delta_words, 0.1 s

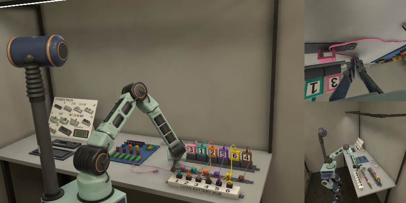R 88 769 1579, 1 58 82, -100 0 2, 5. Base. Camera 1644, -2 26 97, 100 6 0

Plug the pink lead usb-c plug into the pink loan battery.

R left 28 up 1 away 12 cw 3 close 5
